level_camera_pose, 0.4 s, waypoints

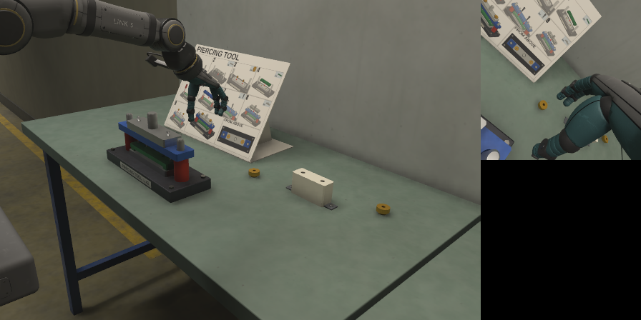R -75 309 977, 0 100 0, 76 0 65, 66, tips 12 0 105, 20 79 106, 5 78 105. Base. Camera 500, 1 40 92, 100 -2 0
R481577494500600500576500565066t500500500i500500500m500500500 B500500500

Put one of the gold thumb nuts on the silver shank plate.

R481577494500600500576500565067m500501501 B527466500
